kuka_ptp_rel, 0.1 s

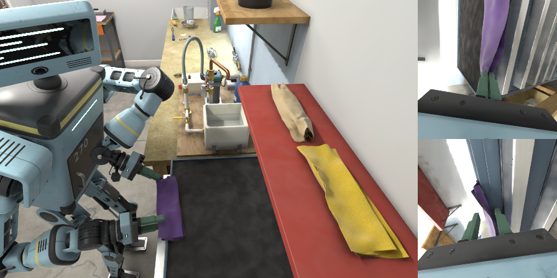R joints -11 19 0 138 -147 29 -105, 398 -212 13, 91 38 -15, -14 -6 -99, 34. L joints 118 -15 -121 126 44 -104 56, 346 -45 37, 86 -3 -50, -50 2 -86, 2. Torso joints 485. Base. Camera 590 -599 746, -6 74 -67, 100 9 0

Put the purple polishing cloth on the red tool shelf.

R: PTP_REL {A1 0.26, A2 -0.01, A3 -0.03, A4 -0.16, A5 0.01, A6 0.10, A7 0.03}
L: GRIP(0.4)
